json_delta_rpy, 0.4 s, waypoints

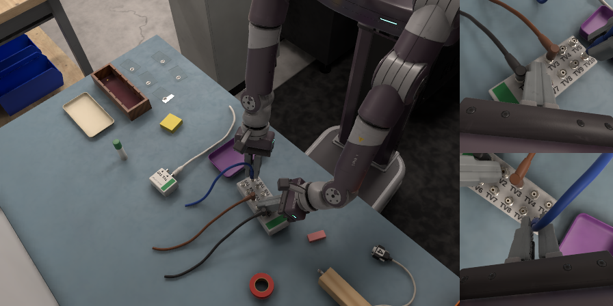R 536 -42 867, 32 15 -93, 43 -90 1, 12. L 589 40 848, 35 -70 -62, -90 -44 -1, 0. Camera 982 383 1838, -38 -43 -82, -66 75 -9

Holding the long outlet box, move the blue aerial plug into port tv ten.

{"right": {"position": {"x": 0.9, "y": -0.1, "z": -12.8}, "rotation": {"roll": 0.0, "pitch": 0.2, "yaw": -0.1}, "grip": 0.00}, "left": {"position": {"x": -4.8, "y": -0.8, "z": -12.8}, "rotation": {"roll": 1.1, "pitch": 1.2, "yaw": 0.0}}}
